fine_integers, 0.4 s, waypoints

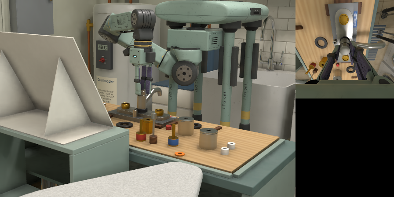R 577 29 123, 0 0 -100, -100 5 0, 28. Camera 1732 893 412, -79 -57 -22, -59 81 2
57686,2947,12299,21645,-22761,60,2769

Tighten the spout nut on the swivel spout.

57689,2950,12299,21615,-22790,61,3888
